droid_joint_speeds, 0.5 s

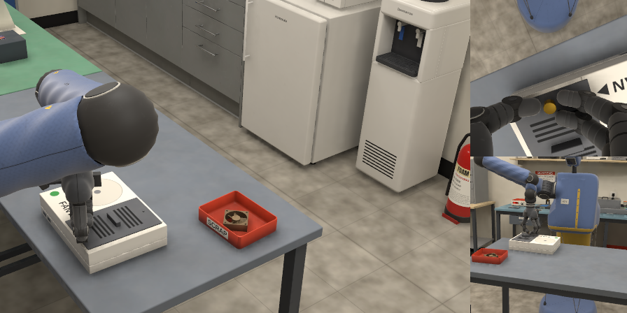R joints 125 45 -119 136 -71 14 114, 543 -219 70, 0 0 -100, 44 90 0, 19, tips 0 -22 159, 15 20 160, -15 20 160. Torso joints 628. Camera 14 -1387 1020, 55 66 -51, 79 -62 5

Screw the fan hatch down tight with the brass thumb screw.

[0.02, -0.01, -0.02, -0.01, 0.01, 0.00, -1.79, 0.87, 0.000, 0.000, 0.000, 0.000, 0.000, 0.000, 0.000, 0.000, 0.000, 0.000]
